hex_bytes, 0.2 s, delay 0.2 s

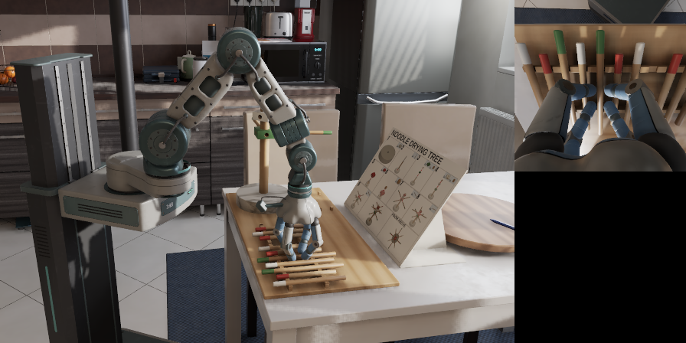R 112 644 1186, 0 100 0, 56 0 83, 27, tips 0 -23 158, 23 0 157, 0 23 158, -23 0 158. Base. Camera 1439, 0 34 94, 100 -1 0

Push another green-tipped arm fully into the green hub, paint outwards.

7F7807811800800800D268008008008008008008008008007EC8007FC800800800
